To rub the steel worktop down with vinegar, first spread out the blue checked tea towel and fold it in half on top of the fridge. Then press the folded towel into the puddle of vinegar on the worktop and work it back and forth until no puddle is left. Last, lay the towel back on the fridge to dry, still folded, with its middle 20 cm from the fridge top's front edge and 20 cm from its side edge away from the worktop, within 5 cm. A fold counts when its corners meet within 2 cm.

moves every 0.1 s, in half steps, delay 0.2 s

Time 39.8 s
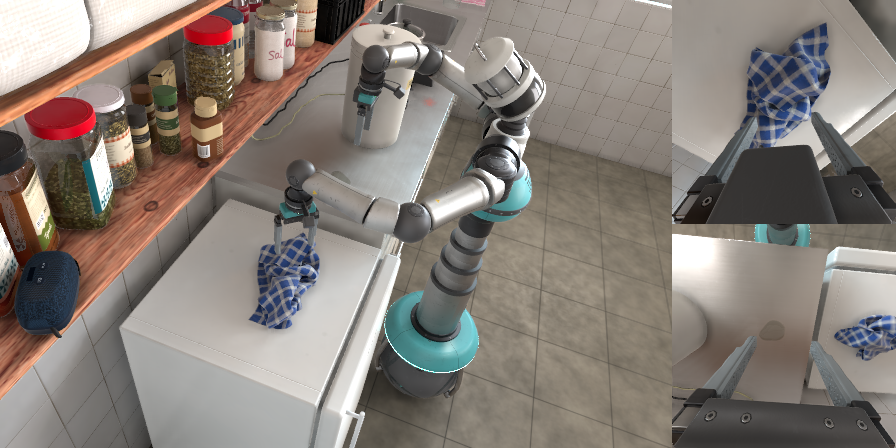C543 R548704564499600500466500406080e592662612 L506740480500600500590500543080e568687455

L498522501
L498528501501500502477
L499532503
L499532503500500500490
L499536503
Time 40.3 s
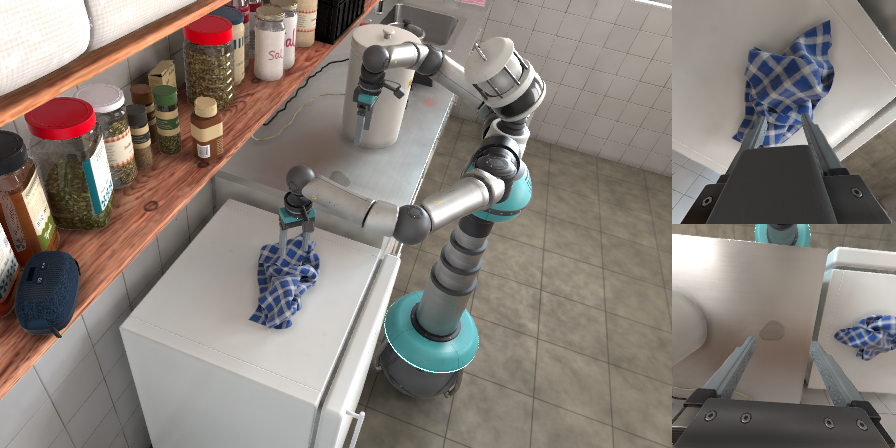C543 R547704564500600500466500406080e592662612 L506744481500600500590500543050e568688455

L498536501
L500540500
L500542500
L500536500
L500526500
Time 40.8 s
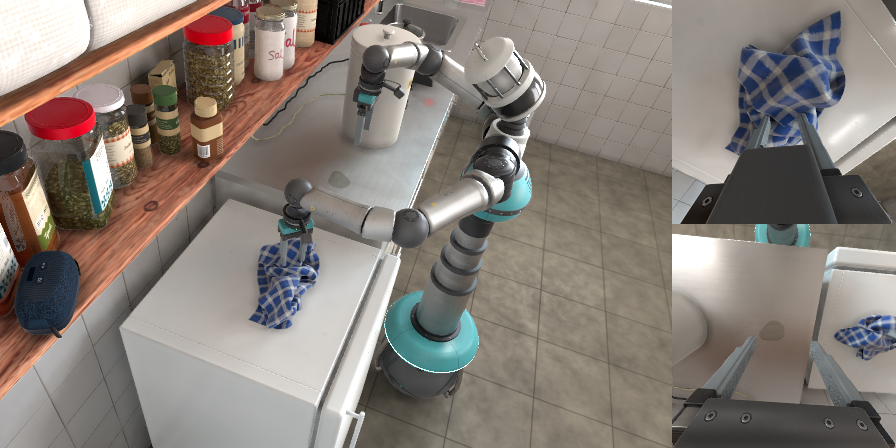C543 R548704564499600500466500406080e592662612 L506755481500600500590500543040e568691455

L500518500
L500514500
hold
hold
hold
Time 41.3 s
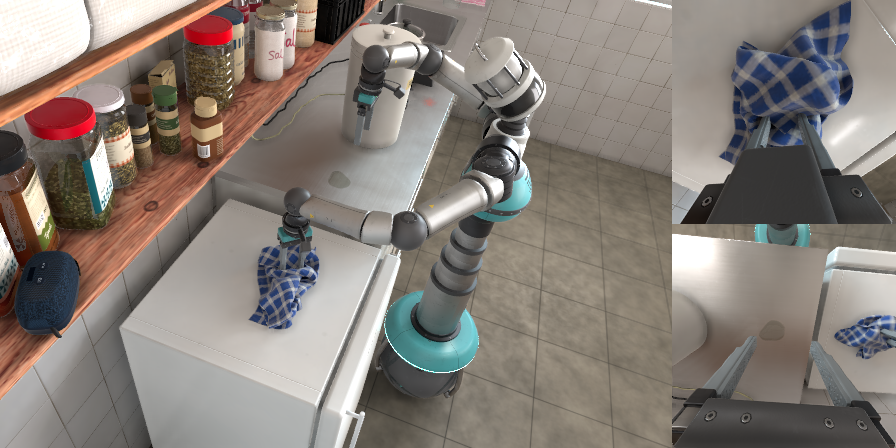C543 R547704564499600500466500406080e592662612 L506761481500600500590500543040e568694456

L500500500500500500490
L500500500500500500490
L498500501500500500490
hold
hold
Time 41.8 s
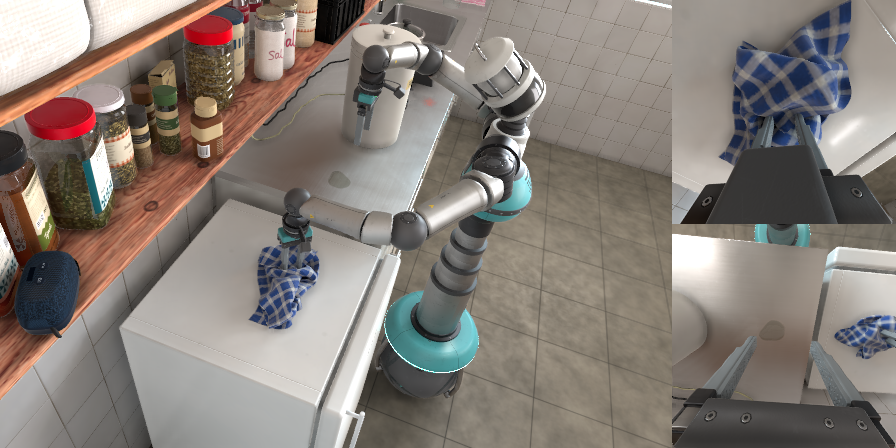C543 R547704564499600500466500406080e592662612 L506761481500600500590500543030e568694456

L500500500500500500503
L500500500500500500490
hold
hold
hold
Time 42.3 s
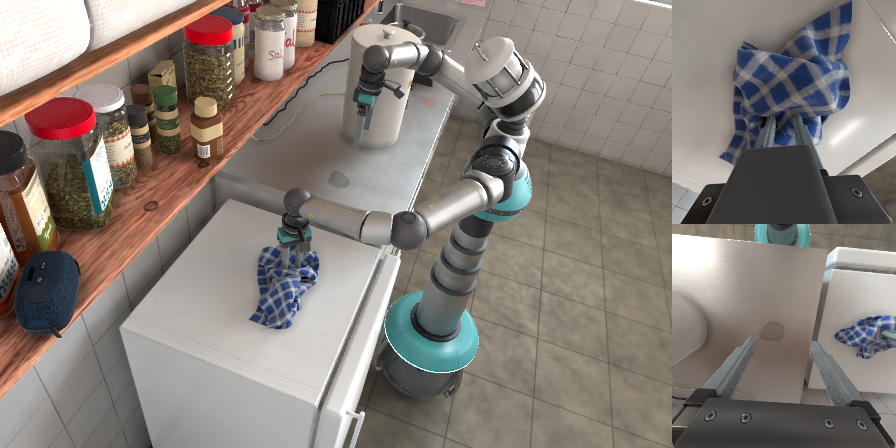C543 R548704564499600500466500406080e592662612 L506761481500600500590500543020e568694456

hold
hold
L501500502500500500492
hold
hold
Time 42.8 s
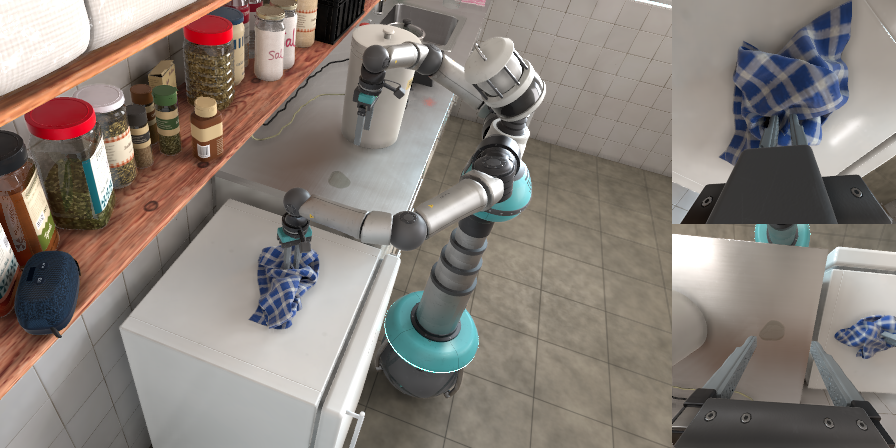C543 R547704564499600500466500406080e592662612 L506761481500600500590500543015e568694456

hold
hold
hold
L500500500500500500495
hold
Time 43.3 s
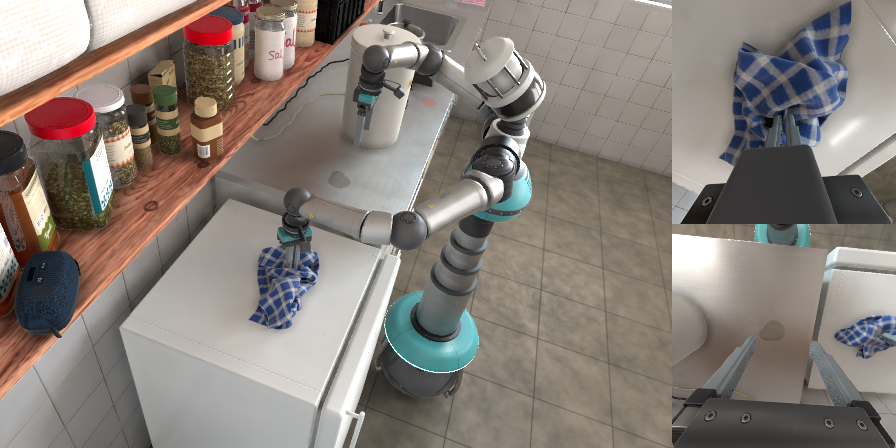C543 R548704564499600500466500406080e592662612 L506761481500600500590500543005e568694456

L498500501
hold
hold
hold
L501498502
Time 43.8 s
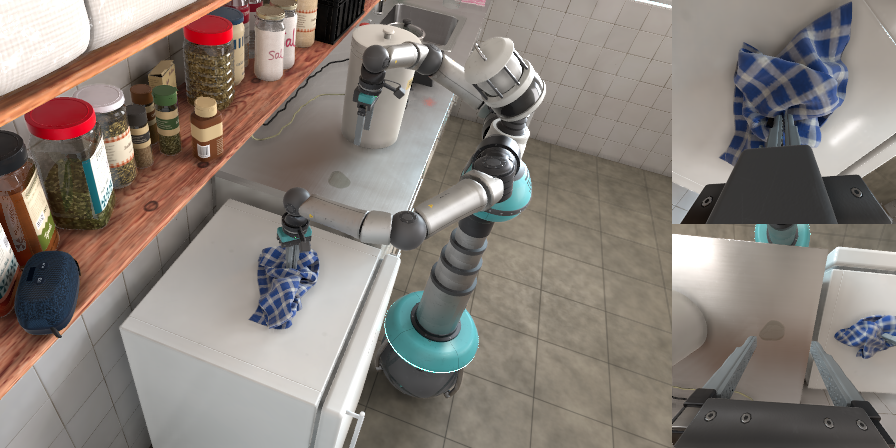C543 R547704564499600500466500406080e592662612 L505762481500600500590500543002e568694456

hold
L501490504
L502478506
L506462511
L509448516
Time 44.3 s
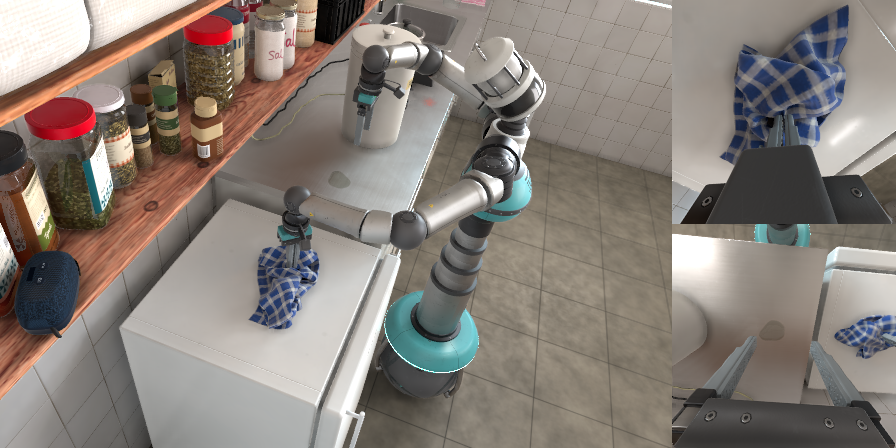C543 R547704564500600500466500406080e592662612 L506760482500600500590500543002e568694456

L507454515e503476495
L504478507500500500500e501486497
L500494500
hold
hold
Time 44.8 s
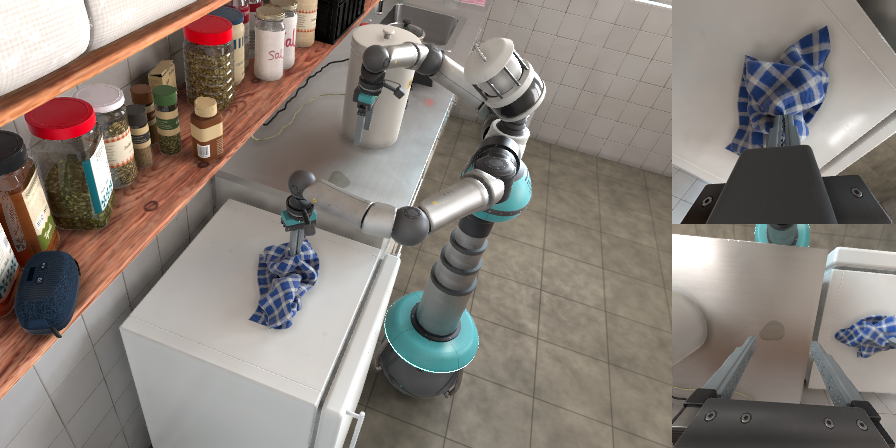C543 R548704564499600500466500406080e592662612 L507751485500600500590500543002e568690455

hold
L498508501
L494518500500500500510
L491528497500500500504
L488532495500500500509
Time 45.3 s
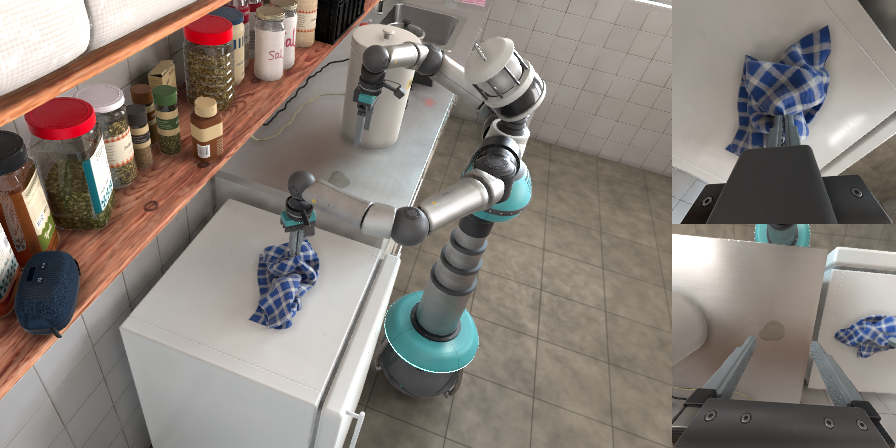C543 R548704564499600500466500406080e592662612 L507752485500600500590500543002e568690455

L489528499
L494520500500500500511
L497512499
L499506498
L500502500
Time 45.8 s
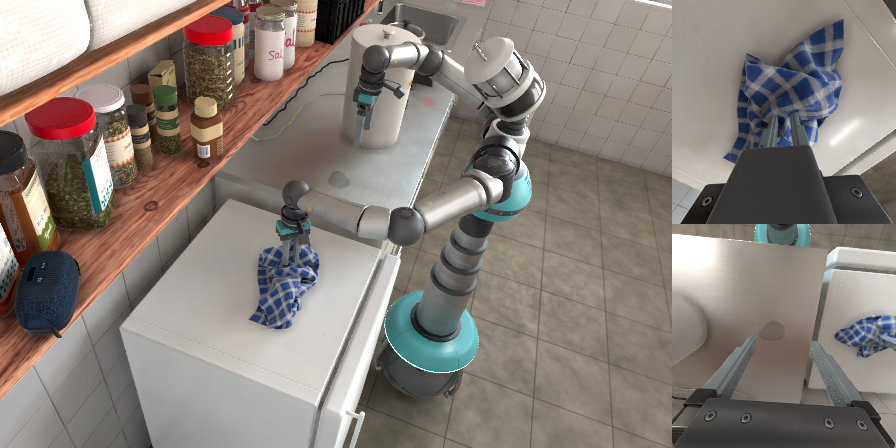C543 R547704564499600500466500406080e592662612 L504759484500600500590500543018e566693458

hold
hold
hold
L504496492
L510492486
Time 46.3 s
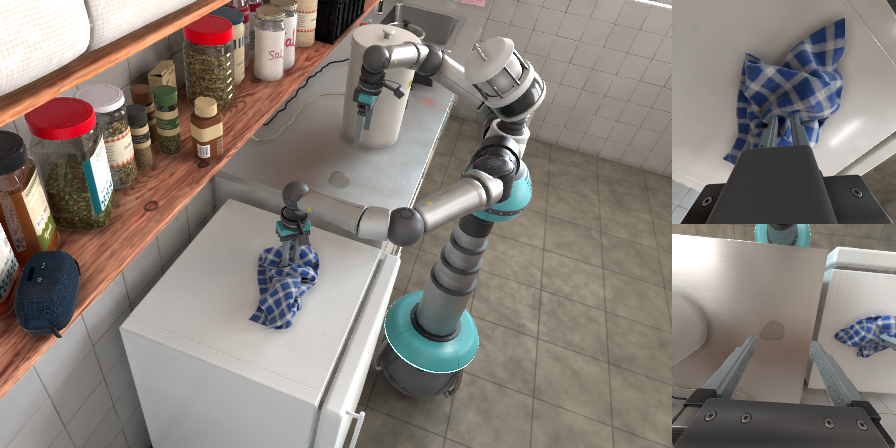C543 R547704564499600500466500406080e592662612 L504759484500600500590500543018e566693458

L513492481
L513496481500500500495
L510500486
L506500492500500500484
L503502497
